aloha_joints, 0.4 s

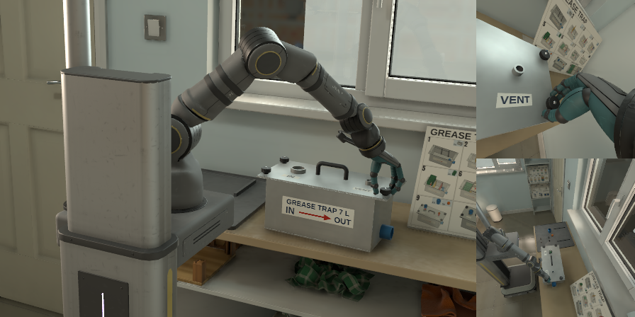R joints 77 39 35 97 -53 20 36, 415 -399 168, -2 0 -100, 69 -72 -2, 29, tips 13 18 105, 18 60 105, 3 60 105. Torso joints 575. Base. Camera -1167 -705 692, 88 39 -28, 42 -91 3
[1.348, 0.683, 0.604, 1.684, -0.930, 0.344, 0.631, 0.36, 0.013, 0.018, 0.105, 0.018, 0.060, 0.105, 0.003, 0.060, 0.105, 0.575, 0.000, 0.000, 0.000]

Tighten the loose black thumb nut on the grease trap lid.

[1.737, 1.236, 1.271, 1.368, -0.787, 0.818, -0.679, 0.36, 0.013, 0.018, 0.105, 0.018, 0.060, 0.105, 0.003, 0.060, 0.105, 0.575, 0.000, 0.000, 0.000]
